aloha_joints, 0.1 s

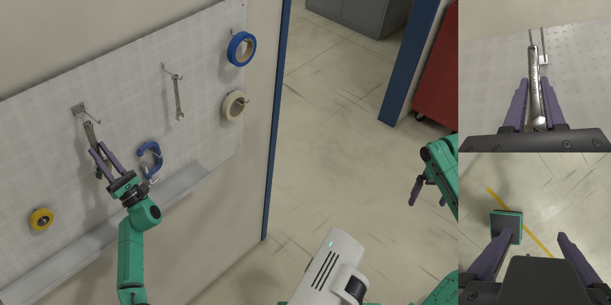R joints -25 139 42 73 131 -106 18, 459 -338 1248, 0 0 -100, 0 -100 0, 80. L joints 55 96 -50 86 -50 -53 -56, 463 601 1448, 45 56 70, 77 -64 1, 21. Torso joints 788. Camera -367 233 2291, 70 1 -71, 2 -100 0
[0.966, 1.675, -0.872, 1.504, -0.872, -0.934, -0.978, 0.26, -0.445, 2.429, 0.735, 1.275, 2.286, -1.846, 0.312, 1.00, 0.788]

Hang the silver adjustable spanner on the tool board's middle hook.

[0.964, 1.636, -0.862, 1.444, -0.944, -0.930, -0.931, 0.00, -0.443, 2.427, 0.735, 1.277, 2.286, -1.846, 0.312, 1.00, 0.788]
